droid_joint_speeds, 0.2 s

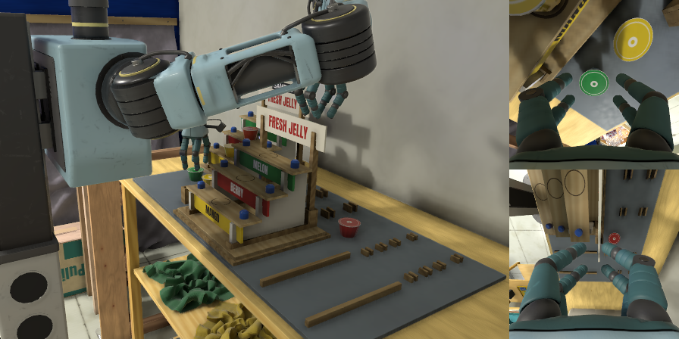R joints 111 37 -90 91 -70 102 -123, 472 -141 298, -4 3 -100, 100 -1 -4, 20, tips 19 -18 131, 19 18 131, -19 19 131, -19 -18 131. L joints 106 73 -122 116 -93 73 -94, 409 320 65, -1 0 -100, -71 -70 1, 59, tips 18 38 131, 19 -38 131, -19 -38 131, -19 38 131. Torso joints 675. Base. Camera -164 -862 477, 53 79 -31, 84 -55 3

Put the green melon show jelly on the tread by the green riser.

[0.06, 0.67, -0.14, 0.33, -0.12, 0.00, -0.37, 0.82, 0.000, 0.000, 0.000, 0.000, 0.000, 0.000, 0.000, 0.000, 0.000, 0.000, 0.000, 0.000, 0.00, 0.01, 0.01, 0.01, 0.00, 0.01, 0.00, 0.47, 0.000, 0.000, 0.000, 0.000, 0.000, 0.000, 0.000, 0.000, 0.000, 0.000, 0.000, 0.000, -0.007, 0.000, 0.000, 0.00]
